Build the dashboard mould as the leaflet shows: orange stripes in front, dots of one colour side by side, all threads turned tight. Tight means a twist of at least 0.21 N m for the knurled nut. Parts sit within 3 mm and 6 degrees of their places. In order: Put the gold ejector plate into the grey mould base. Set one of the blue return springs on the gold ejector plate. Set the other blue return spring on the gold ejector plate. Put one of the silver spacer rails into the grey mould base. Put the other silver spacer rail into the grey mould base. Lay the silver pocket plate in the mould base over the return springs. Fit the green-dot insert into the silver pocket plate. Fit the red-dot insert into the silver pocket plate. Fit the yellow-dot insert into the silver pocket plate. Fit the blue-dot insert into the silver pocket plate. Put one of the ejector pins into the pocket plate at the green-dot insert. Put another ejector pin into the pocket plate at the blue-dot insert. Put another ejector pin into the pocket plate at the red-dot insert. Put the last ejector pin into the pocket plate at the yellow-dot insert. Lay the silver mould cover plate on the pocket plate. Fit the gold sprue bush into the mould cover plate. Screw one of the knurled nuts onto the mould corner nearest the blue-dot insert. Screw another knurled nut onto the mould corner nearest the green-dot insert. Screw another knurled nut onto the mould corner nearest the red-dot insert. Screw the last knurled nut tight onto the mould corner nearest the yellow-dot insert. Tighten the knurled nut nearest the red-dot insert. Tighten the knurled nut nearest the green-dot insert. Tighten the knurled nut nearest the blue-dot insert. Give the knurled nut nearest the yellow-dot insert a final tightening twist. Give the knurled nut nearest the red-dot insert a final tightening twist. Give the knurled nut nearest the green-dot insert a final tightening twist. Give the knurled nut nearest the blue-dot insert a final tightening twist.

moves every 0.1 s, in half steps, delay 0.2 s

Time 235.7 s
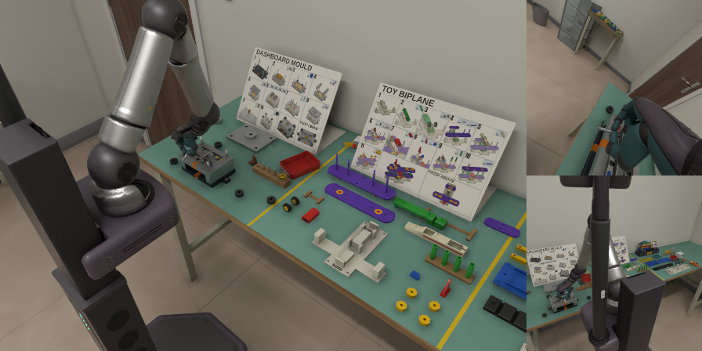C539 R422705542494600506427491568000t518536606i519552609m506544568r490542560l479540554e441575489

R512436501504548495500e464450434
R517452500505564494500e476460435
R522472501505572494500e469468457
R524484498502572494500e440472488
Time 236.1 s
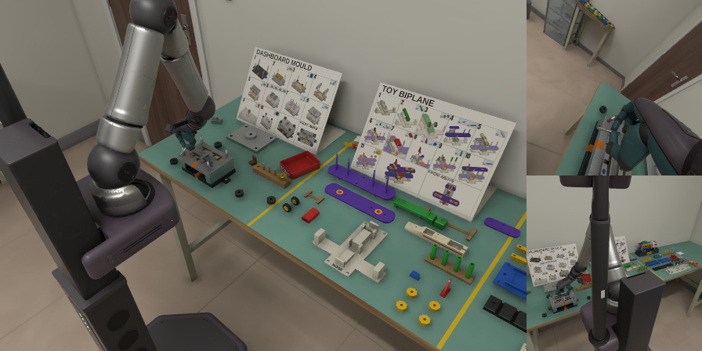C539 R423697542496600508438491578000t518536606i519552609m506544568r490542560l479540554e436569483

R524490498500572493500e405476514
R527494500502572491500e389482525
R528496503501574488500e387488528
R530496503501576488500t500503499i501496497r500499501e387496531
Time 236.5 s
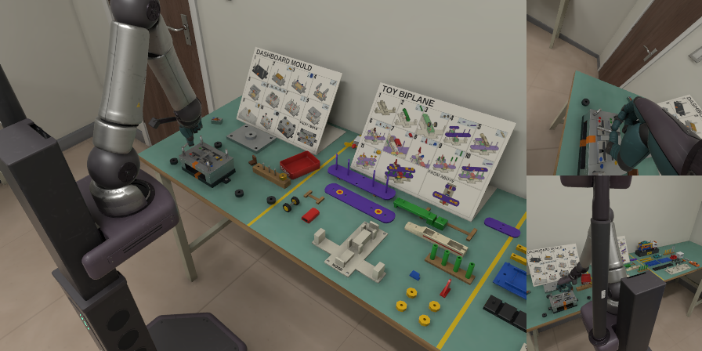C539 R427694543503600509473492596000t518536606i519552609m506544568r490542560l479540554e428564478

R530500503500576490500i501495497e381504536
R532504504498578489500t500504499m500500499r500500499l500500499
R529512504497578490500t500504498
R526522505496580489500m500500498
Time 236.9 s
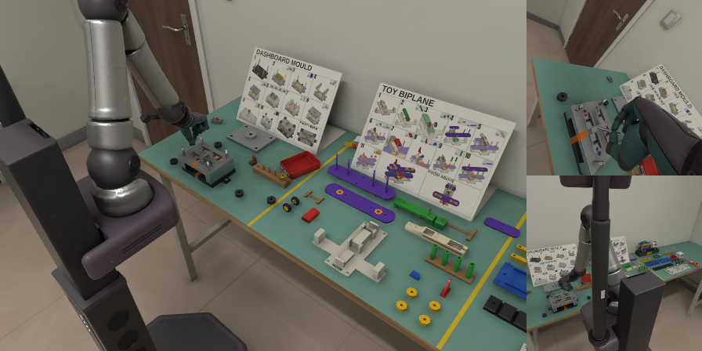C539 R432694543512599506515492598000t518536606i519552608m506544568r490541560l479540554e410563484

R521530505497576490500r500501499l500501499
R514520508499556492500
R506508509502530494500
Ri501496498
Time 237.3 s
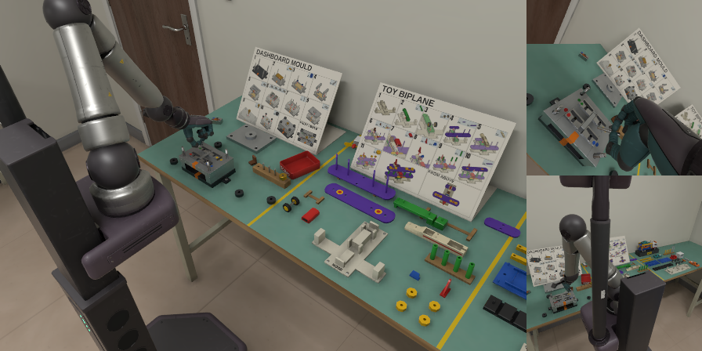C539 R436698543517599496557494582000t518536607i519552608m507544566r490542559l478541553e384570493

Rt500503499i501497498m500500501r500499500l501499501
Rr500499501
Rm500500502
Rr500500501l500500501
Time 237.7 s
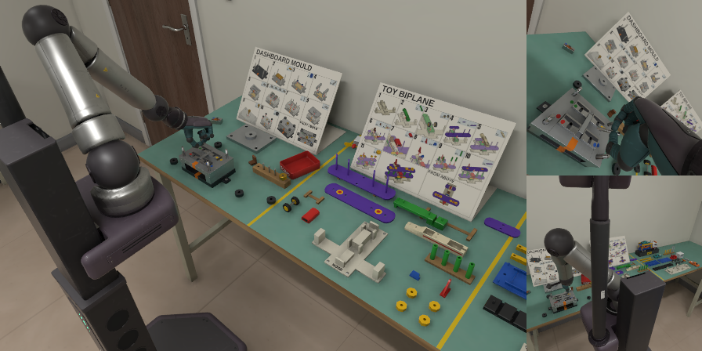C539 R437699544518598494567492574000t518536607i519552608m507544566r490542558l478541553e371577496

hold
hold
R515500486498500496500
R529502474495500494500
R542504466493500492500
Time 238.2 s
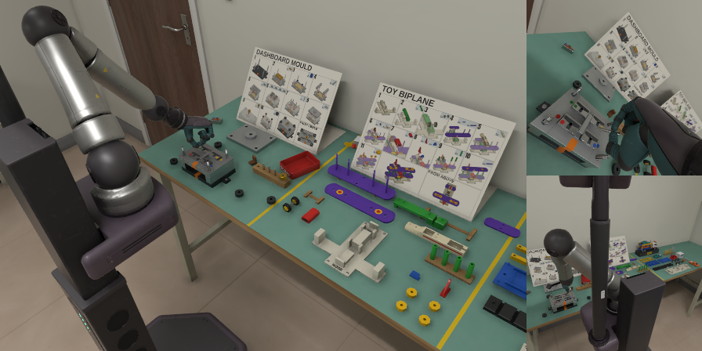C539 R437699544519598494567492574000t518536607i520552608m507544568r490542560l478540554e370578496

R545506463493500492500
R543506465492500491500
R541508465488500489500
R539510467488500486500
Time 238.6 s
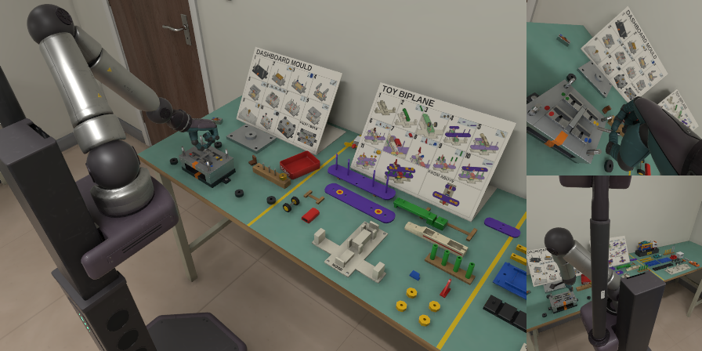C539 R443699540522597491567491574000t518536607i520552608m507544568r490542560l478540554e374577497

R538514469488500486500
R533528472490500487500
R525540476490500490500
R513544485
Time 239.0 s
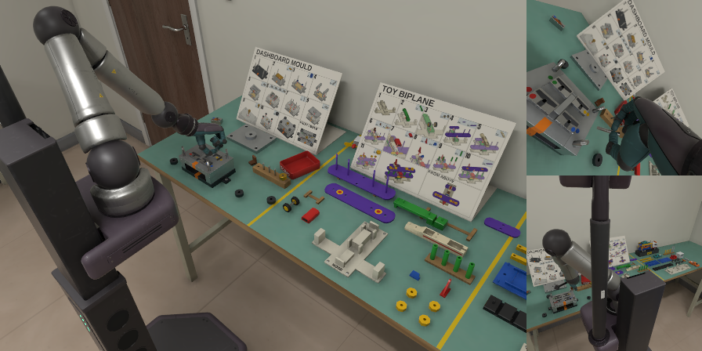C539 R450701535529595485566492575000t518536607i520552608m507544568r490542560l478540554e374580501

R506540492
R501534496
R498530499
R496520502
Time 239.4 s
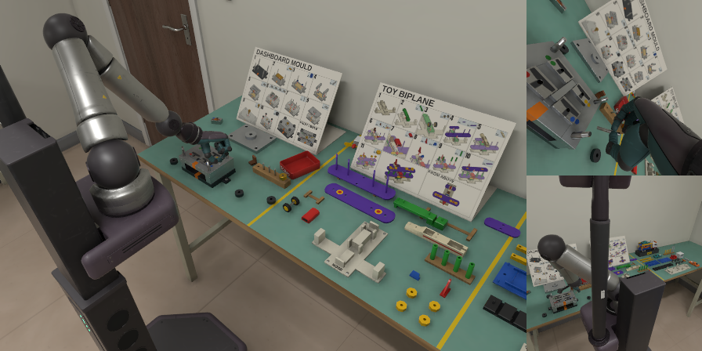C539 R453708532533592481566492575000t518536607i520552608m507544568r490542560l478540554e374587508

R494510505
R492504504
R491500506
R490498507
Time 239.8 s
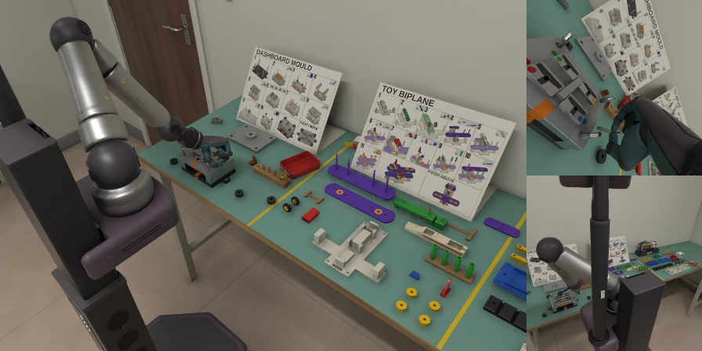C539 R453712532533592481566492575000t518536607i520552608m507544568r490542560l478540554e375590511

R487496510502500501500
R487498510505500504500
R488496509508500509500
R491498506514500515500
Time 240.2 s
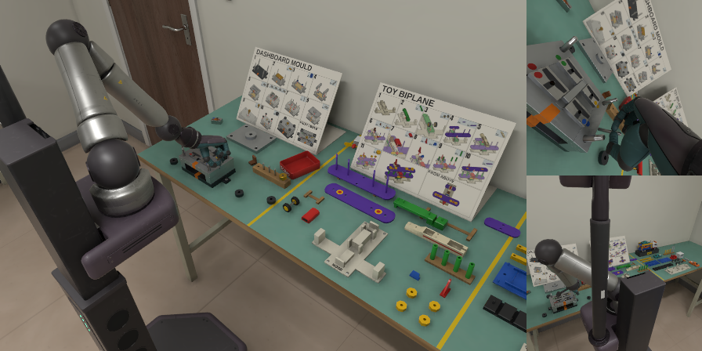C539 R451712534533592481566492575000t517536607i520552608m507544568r490542560l478540554e372591510

R495496504517500517500
R497498500520500520500
R498498499519500521500
R498498499521500523500
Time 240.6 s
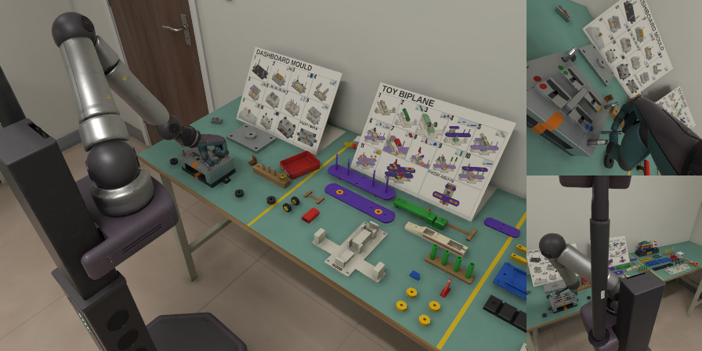C539 R449712536527595487566492574000t517536607i520552608m507544568r490542560l478540554e381585509

R500498497521500523500
R500498497522500521500
R501498498519500519500t501504498i500497499r500500501
R500498497512500514500
